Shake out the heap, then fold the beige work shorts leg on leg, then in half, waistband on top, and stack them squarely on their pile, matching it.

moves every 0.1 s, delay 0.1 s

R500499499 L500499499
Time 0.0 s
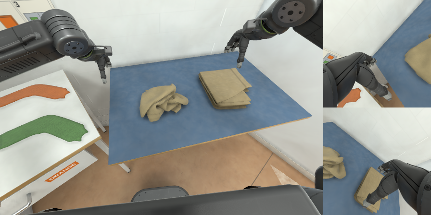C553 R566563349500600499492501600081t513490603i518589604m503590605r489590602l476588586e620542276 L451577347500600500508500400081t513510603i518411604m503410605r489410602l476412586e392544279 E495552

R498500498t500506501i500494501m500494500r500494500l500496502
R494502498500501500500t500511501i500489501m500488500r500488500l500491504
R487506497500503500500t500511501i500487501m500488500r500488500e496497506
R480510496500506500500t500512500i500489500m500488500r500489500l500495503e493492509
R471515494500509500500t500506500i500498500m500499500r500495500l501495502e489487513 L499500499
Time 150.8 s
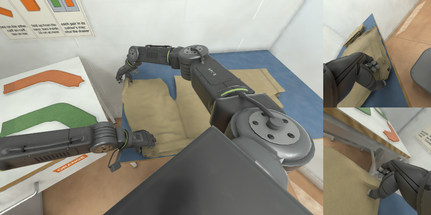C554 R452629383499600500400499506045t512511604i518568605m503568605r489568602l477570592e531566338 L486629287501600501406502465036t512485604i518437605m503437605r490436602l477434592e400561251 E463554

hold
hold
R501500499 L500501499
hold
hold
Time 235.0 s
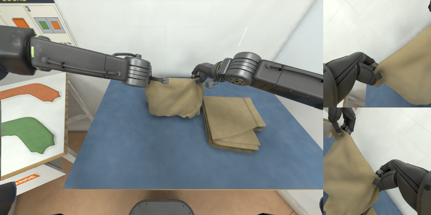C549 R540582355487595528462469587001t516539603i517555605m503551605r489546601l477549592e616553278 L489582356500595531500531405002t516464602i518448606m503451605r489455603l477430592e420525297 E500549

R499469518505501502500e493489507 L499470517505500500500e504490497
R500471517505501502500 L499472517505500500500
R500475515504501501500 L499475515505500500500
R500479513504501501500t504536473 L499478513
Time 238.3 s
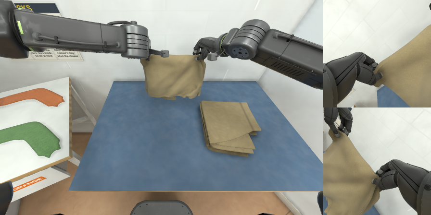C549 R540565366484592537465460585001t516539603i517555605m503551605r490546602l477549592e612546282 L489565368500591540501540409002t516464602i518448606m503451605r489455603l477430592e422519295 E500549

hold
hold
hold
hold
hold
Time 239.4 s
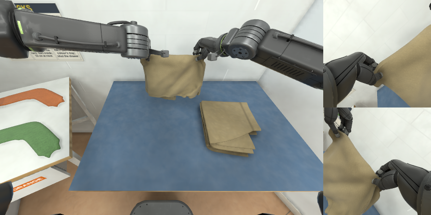C549 R540565366484592537465460585001t516539603i517555605m503551605r490546602l477549592e612546282 L489565368500591540501540409002t516464602i518448606m503451605r489455603l477430592e422519295 E500549

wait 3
R498499498500501500500 L498499499500501500500
R495499496500502500500 L496499501500503500500
R490499494500504500500 L491499503500505500500
R485499491500507500500 L486499505500507500500
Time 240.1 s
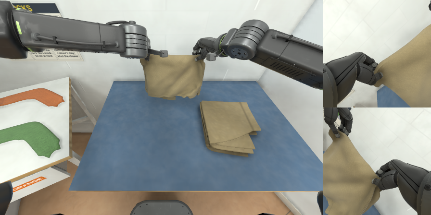C549 R539565366485592537467460585001t516539603i517555605m503551605r490546602l477549592e612546283 L488565368500592540499540408002t516464602i518448606m503451605r489455603l477430592e421519294 E500549

R478499487501509500500 L481498508500511499500
R472499485501511500500 L477498510501514499500
R468499483501513500500 L475499511501515499500
R467498483500513500500e472490522 L475500511500515500500
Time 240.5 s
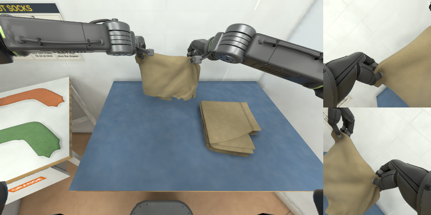C549 R531565362489591539477459588001t516539603i517555605m503551605r490546602l477549592e608546286 L482564372506592540486540409002t516464602i518448606m503451605r489455603l477430592e414522292 E500549

R466498483500513500500e469481521 L475500511500515500500
R465498483500513500500e466471519 L476499511500516500500
R464499482500513500500e460466518 L477499510500516499500
R464499482500513499500e455459514 L477498510500516499500
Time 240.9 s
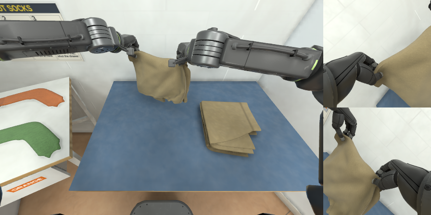C549 R520565357495591540491459591001t515539603i517555605m503551605r490546602l477549592e598540293 L474565376513592537469540413002t516464602i518448606m503452605r489455603l477430592e407525289 E500549

R463499483500512499500e450450508 L477498511501516499500
R464499484500512500500e444443500 L477498511501515499500
R465498485500512500500e440445495 L478498511501515500500
R466498487500511500500e440453491 L479498510501515500500
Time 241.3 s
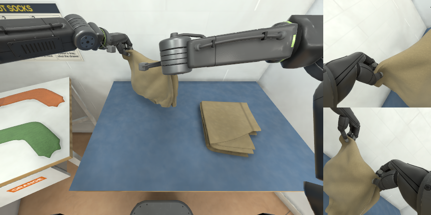C549 R507565352501591541504459591001t515539603i517555605m503551605r490546602l477549592e582524297 L467565380521592534454540421002t517464602i518448606m503452605r489455603l477430592e403527287 E500549

R470498488500510500500e445465490 L483498508501514500500
R475498490500508500500e454476491 L486499507501512499500
R483498493500506500500e467485492 L492499504501509499500
R489498495e478490494 L496499502
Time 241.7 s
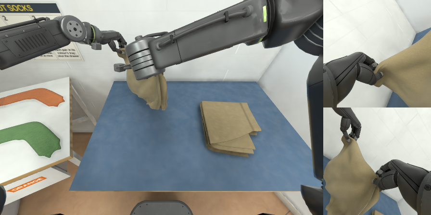C549 R497565348506591540515459590001t515539603i517555605m503551605r490546602l477549592e563510294 L461565384526591531442541429002t517464602i518448606m503452605r489455603l477430592e401536288 E500549

R495499496500502500500 L499498500500503500500
L500498499
hold
L501499498
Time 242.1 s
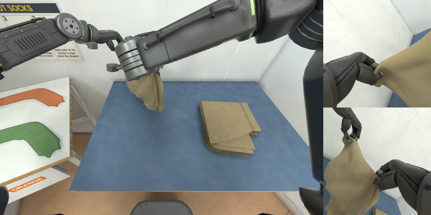C549 R495565348507591540517459590001t515539603i517555605m503551605r490546602l477549592e557507292 L460565384528591530440541432002t517464602i518448606m503452605r489455603l477430592e401539289 E500549

hold
hold
hold
R502499498 L502498498
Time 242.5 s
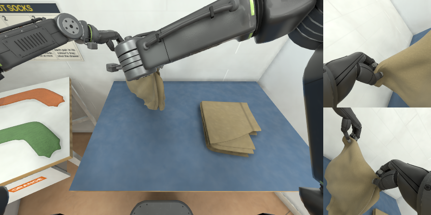C549 R494565347507591540517459590001t515539603i517555605m503551605r490546602l477549592e557507292 L460565384528591530440541432002t517464602i518448606m503452605r489455603l477430592e401539289 E500549

R503498498 L503498498
hold
L502498498
R502499499
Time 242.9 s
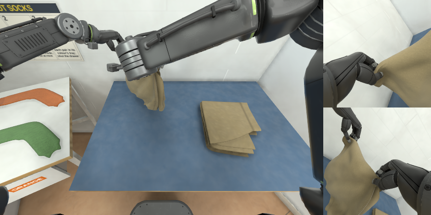C549 R495565347507591540517459590001t515539603i517555605m503551605r490546602l477549592e557507292 L460565384528591530440541432002t517464602i518448606m503452605r489455603l477430592e401539289 E500549

hold
hold
hold
B500499495
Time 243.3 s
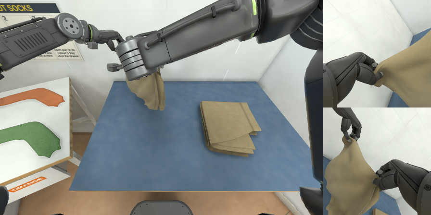C549 R495565347507591540517459590001t515539603i517555605m503551605r490546602l477549592e558507292 L460565384528591530440541432002t517464602i518448606m503452605r489455603l477430592e401539289 E500549

B500498485
B501496474
L503498498500500501500 B501494464
Lm501512494 B501493454
